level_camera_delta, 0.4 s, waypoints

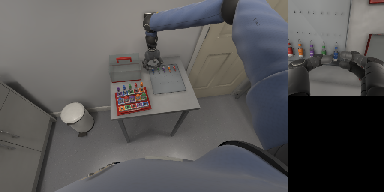R 69 781 760, 9 100 1, -99 9 -14, 20, tips 0 -22 159, 15 20 160, -15 20 160. Base. Head -8 57. Camera 1678, 0 84 54, 100 0 0

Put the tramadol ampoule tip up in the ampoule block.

R502537495500500500501t500500500i500500500m500500500 B500500500 E500499
